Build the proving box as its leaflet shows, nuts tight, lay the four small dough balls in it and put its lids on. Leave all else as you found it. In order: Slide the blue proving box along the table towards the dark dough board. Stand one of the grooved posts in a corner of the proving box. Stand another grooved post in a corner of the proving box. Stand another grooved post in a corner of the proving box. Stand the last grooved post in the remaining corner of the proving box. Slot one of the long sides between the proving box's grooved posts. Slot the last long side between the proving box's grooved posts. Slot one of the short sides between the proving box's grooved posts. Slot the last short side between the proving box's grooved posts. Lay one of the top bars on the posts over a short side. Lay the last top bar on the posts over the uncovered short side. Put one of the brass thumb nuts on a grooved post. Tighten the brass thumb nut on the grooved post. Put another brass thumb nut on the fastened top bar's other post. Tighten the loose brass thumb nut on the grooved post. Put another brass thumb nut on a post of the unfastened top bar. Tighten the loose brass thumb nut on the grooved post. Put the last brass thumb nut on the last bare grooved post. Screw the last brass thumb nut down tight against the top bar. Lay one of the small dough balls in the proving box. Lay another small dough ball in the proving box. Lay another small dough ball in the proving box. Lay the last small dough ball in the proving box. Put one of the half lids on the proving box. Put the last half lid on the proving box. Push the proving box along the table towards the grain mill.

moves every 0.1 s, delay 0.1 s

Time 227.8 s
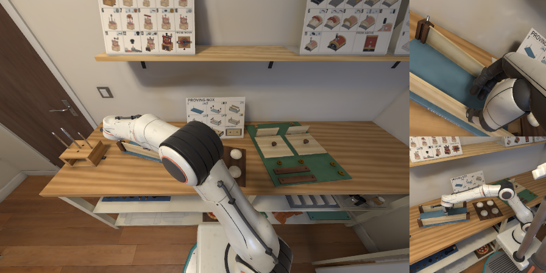C544 R425649389502600503529497596027t521542677i534590678m509591677r486557594l470555585e493553294 E500544

R566497515499497500500
R565497515500496500500i500499500m500499500
R565497515500496500500
R566497515500497499500
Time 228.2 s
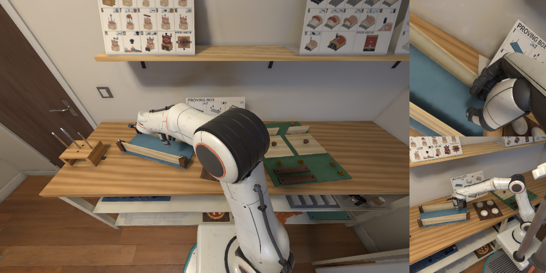C544 R452648395501600502523498597026t522543677i534590678m509590678r486557594l470555585e510543289 E500544

R567497515500497499500
R565497515501497500500
R565497515501497500500
R566497515500497499500
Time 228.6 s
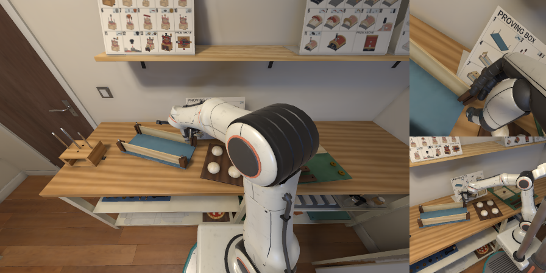C544 R480648402501600502518498598026t522543677i534590678m509590678r486557594l470555585e522538285 E500544

R566496515500497499500
R566497515501497500500
R565496515501497500500
R566497515500497499500
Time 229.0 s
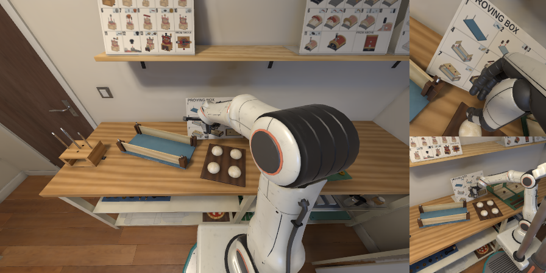C544 R509647408500600502513498599026t522543677i534590678m509590678r486557594l470555585e531537283 E500544

R566497516500497499500
R565498515501496500500
R565497515501496500500
R566496515501497499500
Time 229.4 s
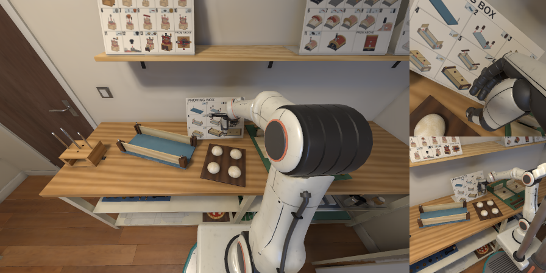C544 R537646415500600502507498600026t522543677i534590678m509590678r486557594l470555585e537537286 E500544

R565497515501497499500
R565497515501496499500
R566497515501496499500
R565497515501497499500
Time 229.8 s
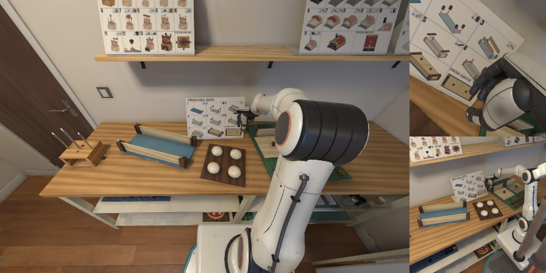C544 R565645421500600502501498600026t522543677i534590678m509590678r486557594l470555585e545540293 E500544

R564497515500497500500
R563497515500497500500
R564498515501497499500
R563499516501497499500
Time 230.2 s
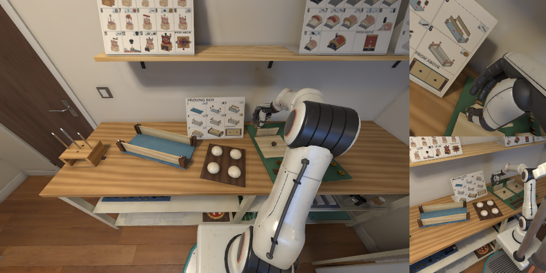C544 R593644428499600502496498600026t522543677i534590678m509590678r486557594l470555585e556547303 E500544

R561503517501497500500
R545516519501498500500
R528528519
R511529512
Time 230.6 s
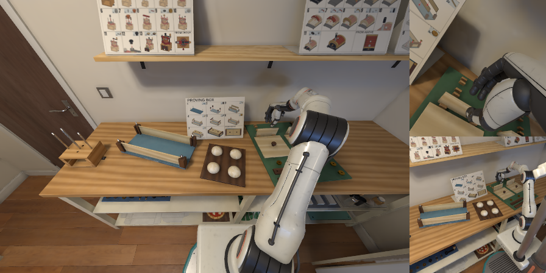C544 R616649435499600502492498600026t522543677i534590678m509590678r486557594l470555585e570561314 E500544

R502523504
R498511500502500499500
hold
hold
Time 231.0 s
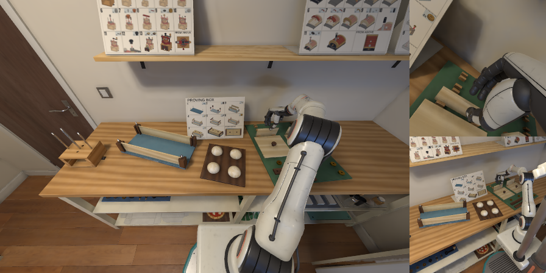C544 R618657437499600503492497600026t522543677i534590678m509590678r486557594l470555585e573567318 E500544

hold
R499499499
hold
R498499499
R497499499
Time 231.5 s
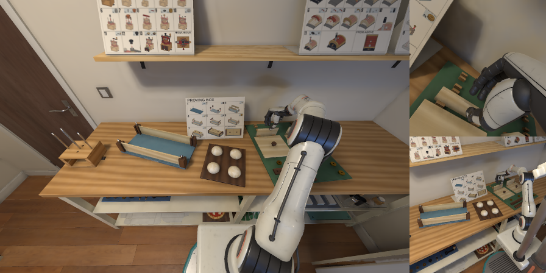C544 R618657438500600503492497600026t522543677i534590678m509590678r486557594l470555585e573566318 E500544

hold
hold
hold
R500512497501500500500
R500525496502500500500
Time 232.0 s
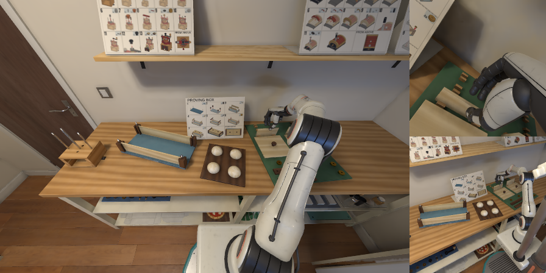C544 R617657438500600503492497600026t522543677i534590678m509590678r486557594l470555585e573566318 E500544

R501529497
R500521499
R499511499
R499503499
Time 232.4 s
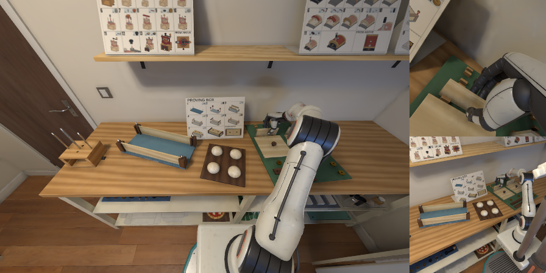C544 R617668437500600504492495600026t522543677i534590678m509590678r486557594l470555585e574568319 E500544

hold
Rt500503500i500498500m500497500
Rt500505500i500495500m500495500
hold
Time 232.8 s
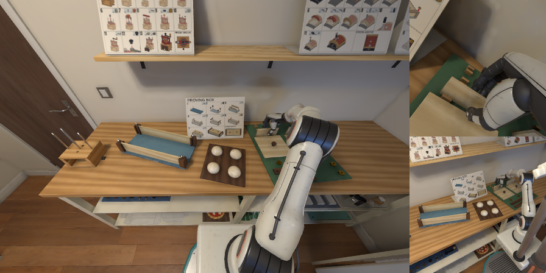C544 R617669437500600505492495600023t522544677i534589678m509589678r486557594l470555585e574569319 E500544

Rt500504500i500495500m500495500
Rt500504500i500495500m500495500
Rt500504500i500495500m500495500
Rt499504500i500495500m500495500
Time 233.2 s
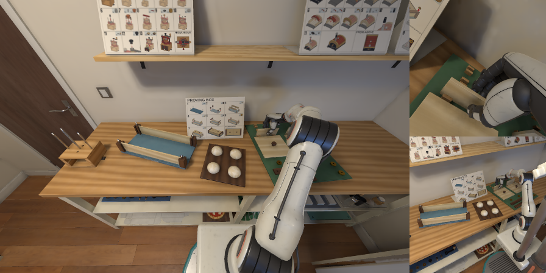C544 R617669437500600505492495600011t522550677i534582678m509582678r486557594l470555585e574568319 E500544

Rt499504500i500495500m500495500
Rt500502500i500495500m500495500
Rt500504499i499498499m500498499
Rt501511496i498496498m499496497r500500497l500501497
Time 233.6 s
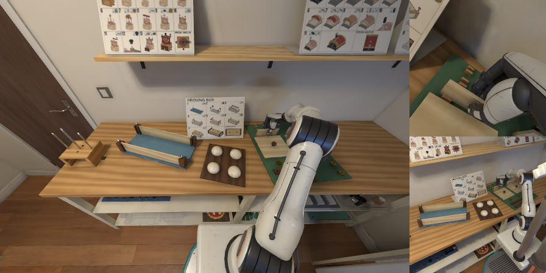C544 R617669437500600505492495600005t521552677i534578679m509578679r486557594l470555585e574568319 E500544

Rt502518494i498494497m499494496r500500496l501501496
Rt502518494i498492497m499492496r500500496
Rr500500496l501501496
Rr500500496
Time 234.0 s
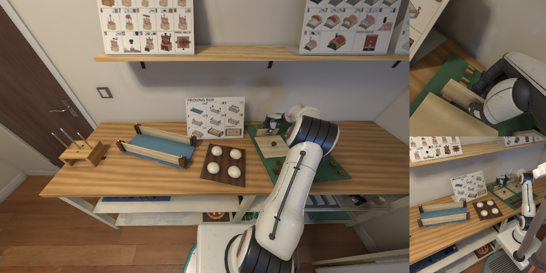C544 R617669437500600505492495600003t521554676i533578678m509578678r486557590l470556581e574569319 E500544

Rr500500496l501501497
Rr500501496l500501497
R499496499
R499485499r499501496l500501497
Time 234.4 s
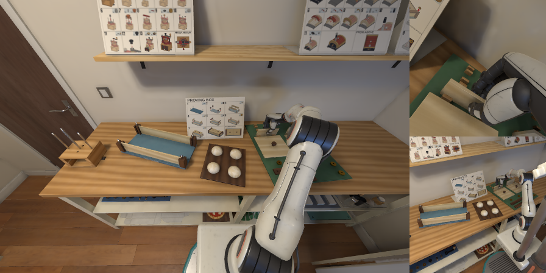C544 R617669437500600505492495600003t521554676i533578678m509578678r486558584l470558576e574568319 E500544

R496474498
R480470492502496501500r499501497l500501497
R461474485503491502500
R447481480504487503500r500502498
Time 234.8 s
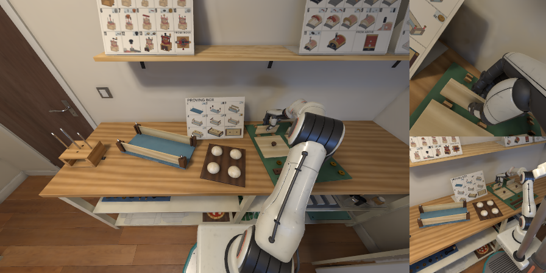C544 R612659435498600507488493599003t521554676i533578678m509578678r486559581l469559573e572564316 E500544

R440486478504485504500
R438489477503485505500
R437489477503484505500
R439489477504484505500
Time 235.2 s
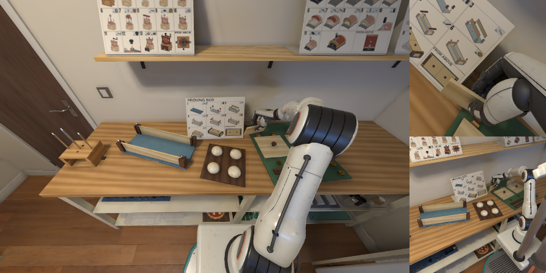C544 R586653427492599513468486594003t521554676i533578678m509578678r486560580l469559572e563552308 E500544

R439488477504485505500
R438488476504485505500
R438489477503484505500
R438490477503484506500
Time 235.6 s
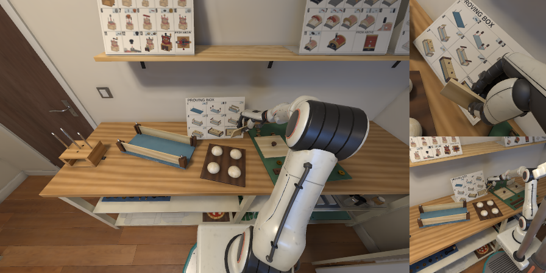C544 R559648418485597517449477583003t521554676i533578678m509578678r486560580l469559572e555545300 E500544

R438489477503484506500
R440489477504484505500
R439489478504484505500
R438489478503484505500
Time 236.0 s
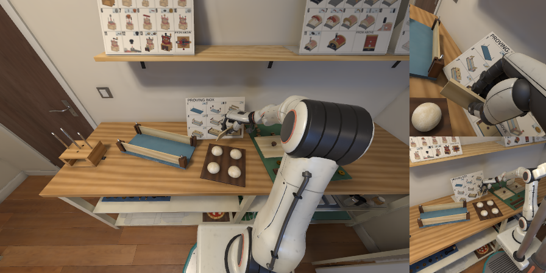C544 R532643410475595519433469567003t521554676i533578678m509578678r486560580l469559572e548541294 E500544

R439489477503485505500t501516494r499501499
R439488477504485506500
R439489478504484506500
R440490478504484505500
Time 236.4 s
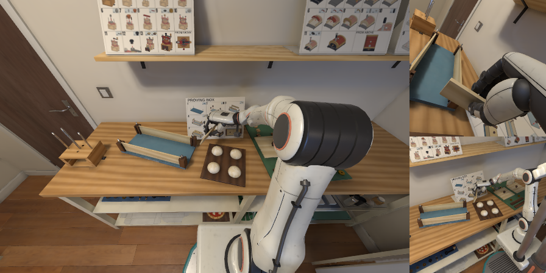C544 R505638401466592518422461549003t521554676i533578678m509578678r485561579l469559572e543539290 E500544

R441493479504485505500
R450505482503487505500
R464519486502490504500
R481525492
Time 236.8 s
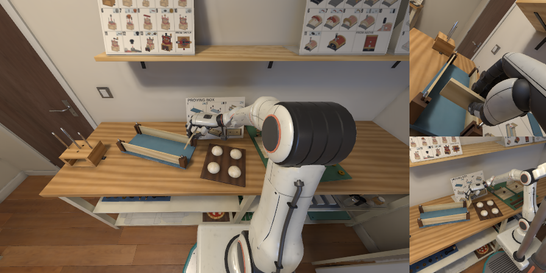C544 R481638394458589516416455530003t521554676i533578678m509578678r485561579l469559572e538539291 E500544

R494523497
R500513499
R501504499
hold
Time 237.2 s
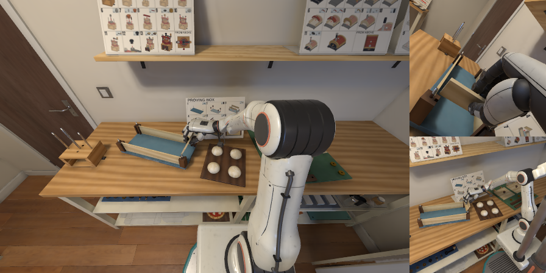C544 R478646392456589515416454527003t521554676i533578678m509578678r485561579l469559572e537541297 E500544

hold
hold
hold
R502499499
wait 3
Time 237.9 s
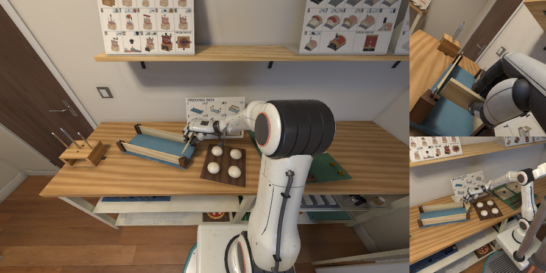C544 R478646393456589515416453528003t521554676i533578678m509578678r485561579l469559572e537541297 E500544

R501502499500499499500
R502504499
R502504499500499499500
R502503498500499499500
R503503498
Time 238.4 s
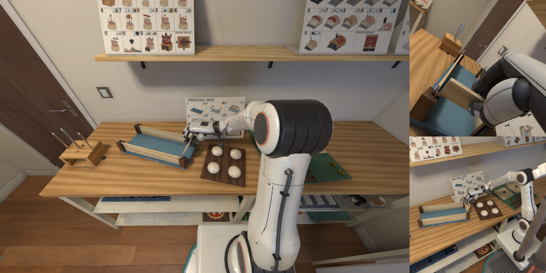C544 R479648392457589514415455527003t521554676i533578678m509578678r485561579l469559572e537542298 E500544

R503503498500500499500
R504502498
R503501498
R504501498t500515495m500491496r500501500
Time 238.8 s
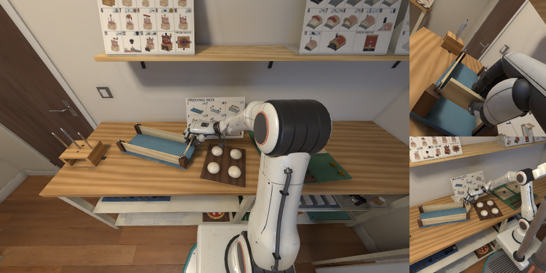C544 R480649392458590514414456526003t521554676i533578678m509578678r485561579l469559572e537542298 E500544

R503501498
R501500499499500497500
R499499500498500494500
R494498501497500489500
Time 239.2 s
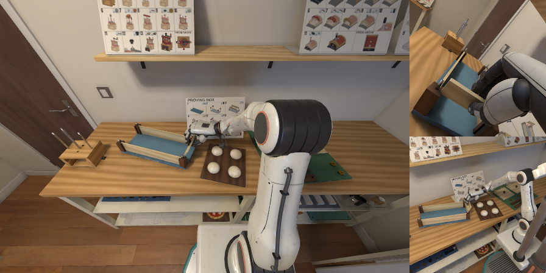C544 R481650392459590513414457527003t521554676i533578678m510578678r486561579l469559572e537542298 E500544

R491499501496500484500
R488500502495500482500
R488501503495500483500
R489503503496500484500
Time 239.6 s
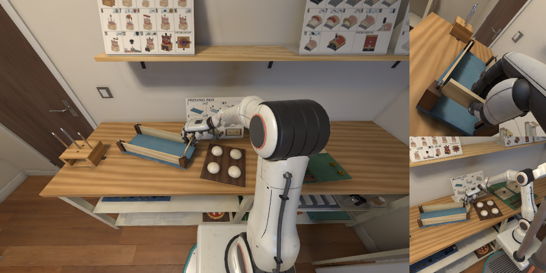C544 R478650393478597506407478529003t521554676i533578678m510578677r486561579l469559572e533541296 E500544

R491503502497500487500
R495500501499500493500
hold
hold
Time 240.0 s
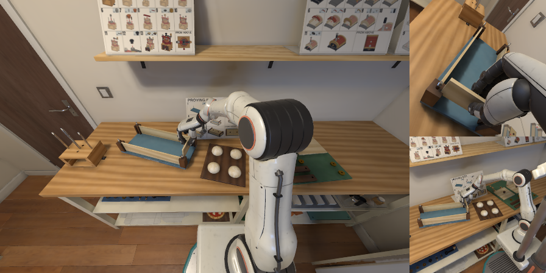C544 R475652393497600500404497529003t521554676i533578678m510578678r486561579l469559572e529542298 E500544

hold
hold
hold
R501500499
R500502499500500499500
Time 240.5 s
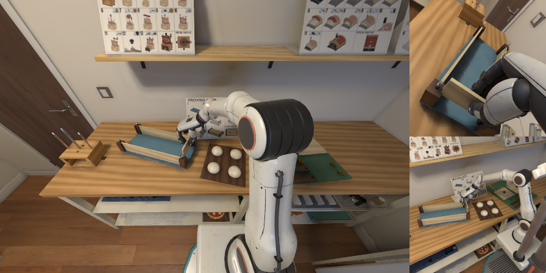C544 R475651394497600501404497529003t521554676i533578678m510578678r486561579l469559572e529542297 E500544

R500508499
R500511499
R501508499
R501502499501500500500
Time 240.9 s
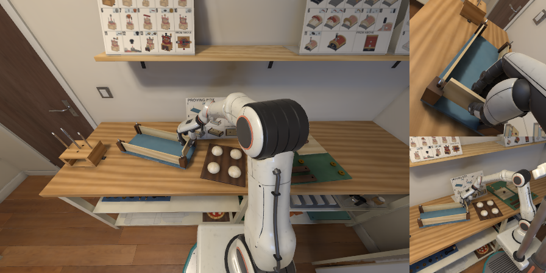C544 R475655394498600501404498530003t521554676i533578678m510578678r486561579l469559572e529543299 E500544

hold
R501499498
hold
R501500499
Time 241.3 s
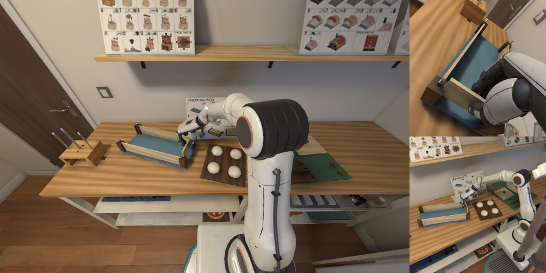C544 R475656394498600501404498529003t521554676i533578678m510578678r486561579l469559572e529543299 E500544

R501503499
R501509499
R501515499
R501519499
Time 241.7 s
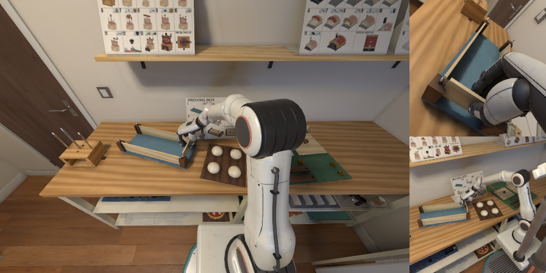C544 R475659394498600501404498530003t521554676i533578678m510578678r486561579l469559572e529543300 E500544

R501519499
R501515499
R501510499
hold
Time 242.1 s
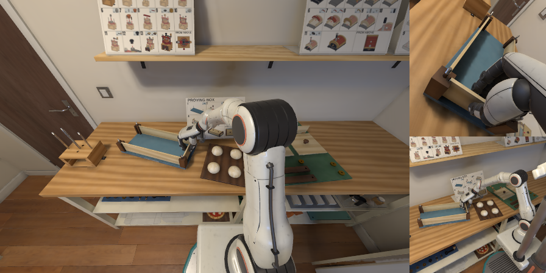C544 R475666394498600501404498530003t521554676i533578678m510578678r486561579l469559572e528546303 E500544

R501501499
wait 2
Rt501515495i499493497
Rt500507498i500497499m499496498
Rt500499500i500501500m500501500l500500501
Rl500500501
Rt500499500i499502500m500502500l501500500
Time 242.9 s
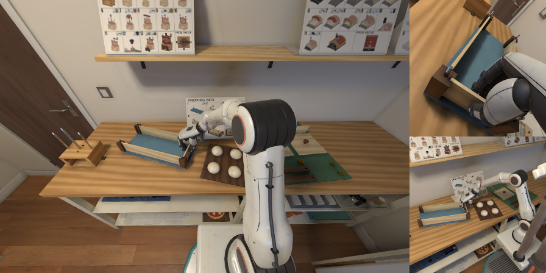C544 R475667394498600502404498530006t521552676i533579678m509579678r485561580l469559573e528546304 E500544

Rt500498500i500502500m500502500l501500500
Rt500497500i500503500m500503500
Rt500491500i500509500m500510500r500500504l500499502
Ri500510500m500510500r500497508l501496505
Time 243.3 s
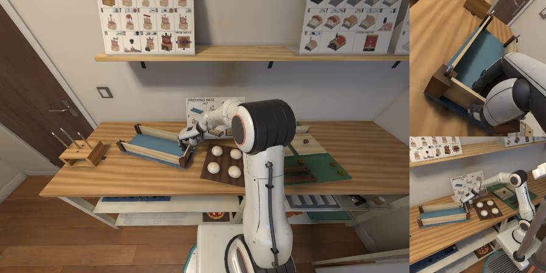C544 R475667394498600501404498530011t521550676i533582678m510582678r485561580l469559573e528546304 E500544

Rr500498505l501497508
Rr500496506l501499504
Rr500497505l501500502
Rl501500502
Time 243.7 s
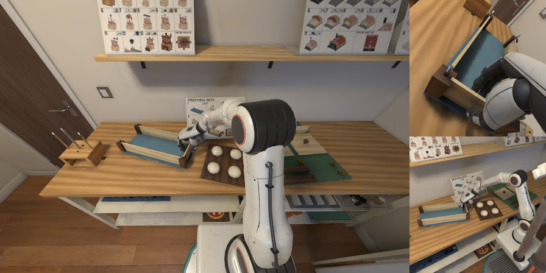C544 R475667394498600501404498530027t521543676i533591678m510591678r486557588l469556580e528546304 E500544

Rr500500503
Rr500501502l500500502
Rm499500500r500501502l500500503
Rr500501502
hold
R501492499
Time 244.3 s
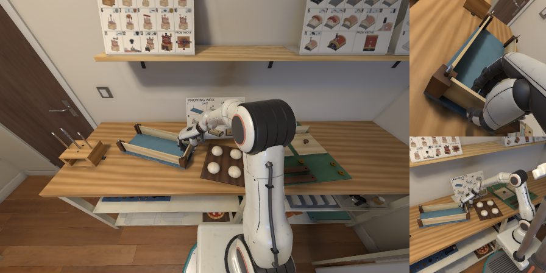C544 R475667394498600501404498530028t521542676i533591678m509591678r486557593l469556584e528546304 E500544

R501481498
R501469498
R501462499
R501465500
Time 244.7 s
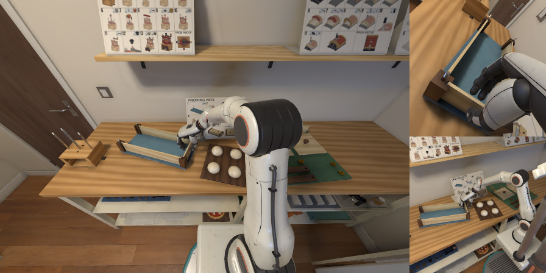C544 R475660393498600502404497530028t521542676i533591678m509591678r486557594l469556584e528544300 E500544

R501473500
R501485499
R501493499
hold
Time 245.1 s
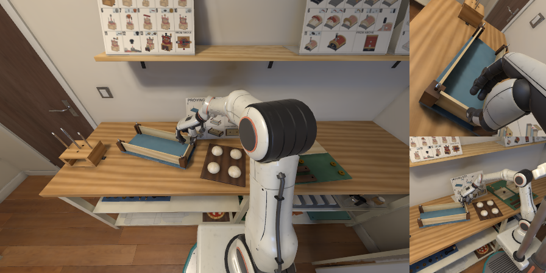C544 R475649394498600502405497530028t521542676i533591678m509591678r486557594l469556584e529541296 E500544

hold
hold
B500496500
B500486500
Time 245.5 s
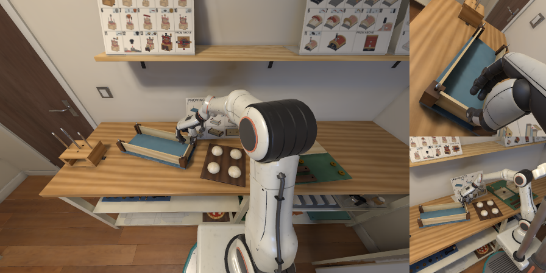C544 R475649394498600501404498529028t521542676i533591678m509591678r486557594l469556584e529542296 E500544

B500473500
B500460500
B501450499
B501443499
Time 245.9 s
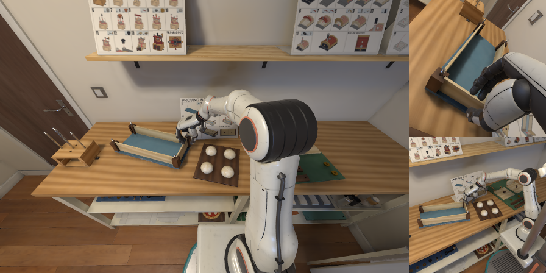C544 R476649394498600501404498529028t521542676i533591678m509591678r486557594l469556584e527541296 E500544

B500439499
B500437500
B501440499
B501446499
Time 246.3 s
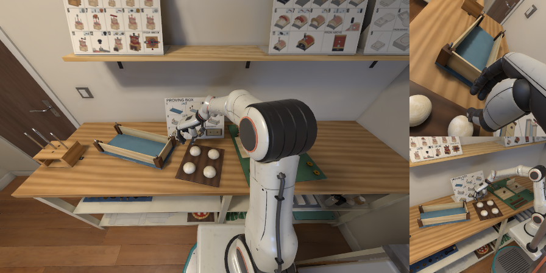C544 R475648394498600501404498529028t521542676i533591678m509591678r486557594l469556584e526542296 E500544

B500454499
B500466500
B500479500
hold
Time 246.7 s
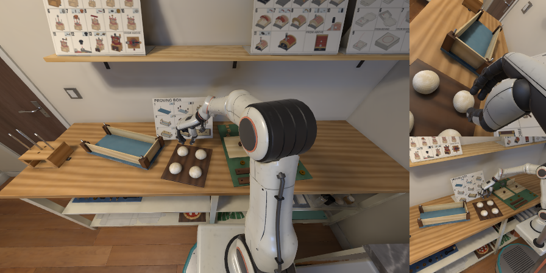C544 R475648394497600501404497529028t521542676i533591678m509591678r486557594l469556584e527542296 E500544

hold
hold
hold
hold
